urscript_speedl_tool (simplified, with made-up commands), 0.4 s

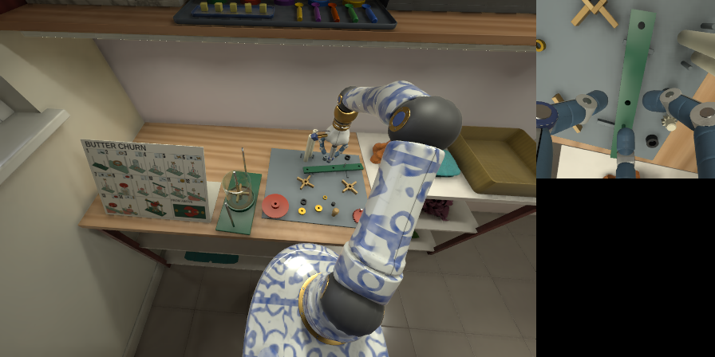R 251 613 556, -1 100 0, 30 1 96, 37, tips 0 -27 147, 23 13 146, -23 14 147. Base. Camera 737, 0 81 58, 100 0 0

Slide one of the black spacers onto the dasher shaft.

speedl(in_tool([-0.139, 0.164, 0.092, 0.00, 0.00, 0.40]), a=5)
rq_move(188)
set_thumb([0.000, 0.000, 0.000])
set_index([0.000, 0.000, 0.000])
set_middle([0.000, 0.000, 0.000])
set_base([0.000, 0.000, 0.000])
